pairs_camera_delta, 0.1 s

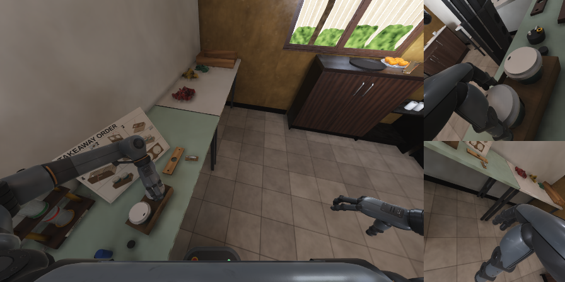R 493 272 495, -1 64 76, -64 -59 49, 92, tips 17 -7 124, 29 101 124, 6 101 124, -13 40 67. L -261 216 639, 0 67 74, -59 -60 54, 87, tips 16 6 124, 28 -97 126, 6 -99 125, -13 -42 57. Base. Head 0 49. Camera 1529, 0 -66 -75

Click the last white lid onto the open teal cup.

R: thumb thumb_x=+0 thumb_y=-1 thumb_z=+0 index index_x=+0 index_y=+0 index_z=+0 middle middle_x=+0 middle_y=+0 middle_z=+0 ring ring_x=+0 ring_y=+0 ring_z=-1 | L: position x=+0 y=+0 z=+0 grip=+2 thumb thumb_x=+1 thumb_y=+1 thumb_z=+0 index index_x=+0 index_y=-4 index_z=-1 middle middle_x=+0 middle_y=-3 middle_z=+0 ring ring_x=+0 ring_y=+1 ring_z=+4 | base forward=+0 left=+0 turn_left=+0.0
